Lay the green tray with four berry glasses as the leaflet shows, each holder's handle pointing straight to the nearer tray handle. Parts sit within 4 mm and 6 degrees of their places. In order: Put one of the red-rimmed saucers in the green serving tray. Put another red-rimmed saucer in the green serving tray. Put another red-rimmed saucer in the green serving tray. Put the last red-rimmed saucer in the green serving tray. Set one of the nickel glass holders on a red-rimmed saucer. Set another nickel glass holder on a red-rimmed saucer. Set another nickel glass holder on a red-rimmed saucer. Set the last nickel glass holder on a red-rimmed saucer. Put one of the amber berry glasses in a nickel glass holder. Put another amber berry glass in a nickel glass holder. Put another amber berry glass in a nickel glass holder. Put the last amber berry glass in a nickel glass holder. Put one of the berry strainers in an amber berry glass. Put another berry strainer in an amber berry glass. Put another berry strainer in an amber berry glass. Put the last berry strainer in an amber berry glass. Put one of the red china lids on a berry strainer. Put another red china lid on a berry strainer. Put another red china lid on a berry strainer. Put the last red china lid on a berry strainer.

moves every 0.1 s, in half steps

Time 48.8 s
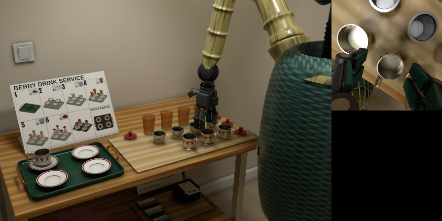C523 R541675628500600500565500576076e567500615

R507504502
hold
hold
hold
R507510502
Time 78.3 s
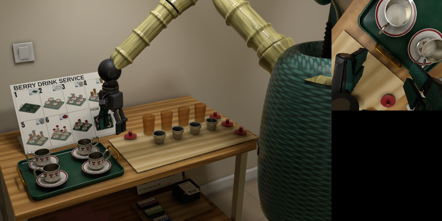C523 R447663598500600499417500556076e537530627

R557496592502498499500
R559498591499498498500
R557498590
R555498590502498499500e571512546
R557500592502496499500e573516546
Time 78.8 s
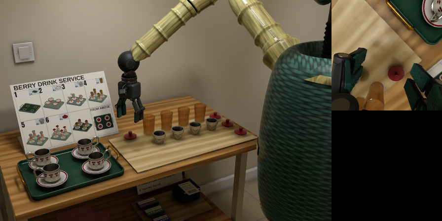C523 R462662624500600499416500555079e558532641

R557504592e572520542
R554510589e567524537
R550516581502498499500e557524532
R538518562e538520523
R526518540e521516515
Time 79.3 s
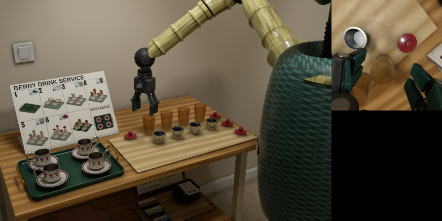C523 R476666646499600499415500553079e575539652

R512512520e506508507
Re498502501
hold
hold
hold
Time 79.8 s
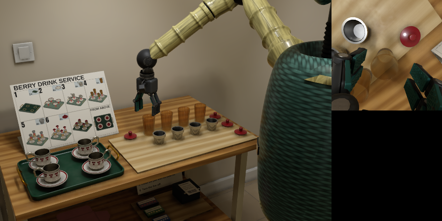C523 R478667649500600500415500553079e576540653

hold
R499498498
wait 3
R505516503
R508534508
R508542508
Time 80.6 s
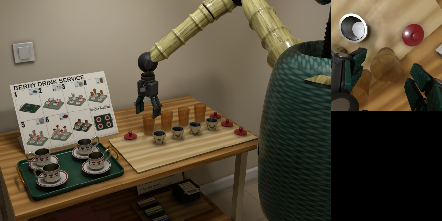C523 R479672650500600500415500553079e575541653

R503538503
R500526500e488514503
R499512498e495510504
R499504498e499504502
Re498502501
